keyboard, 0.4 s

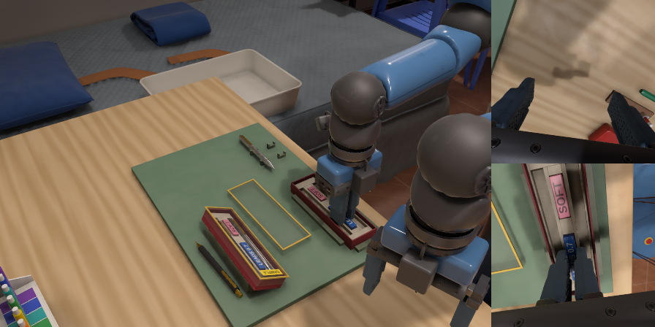R 151 556 564, 0 100 -1, 86 0 51, 11. L 186 476 326, 0 100 0, 77 0 -64, 94. Camera 597, -2 62 78, 100 3 0

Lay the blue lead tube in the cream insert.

R> z15
